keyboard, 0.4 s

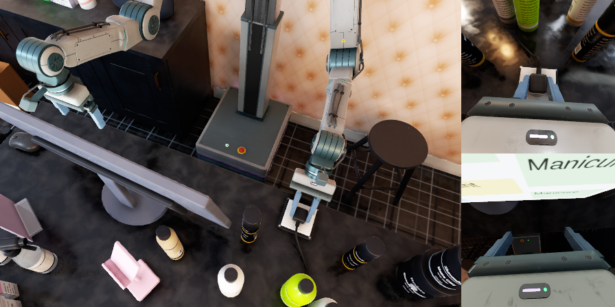R -403 665 506, 0 100 0, -92 0 39, 110. L 198 819 281, -26 72 -64, -92 0 38, 35. Camera 859, 0 86 51, 100 0 0

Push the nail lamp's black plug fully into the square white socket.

R> d1 L> d1 f2 z40
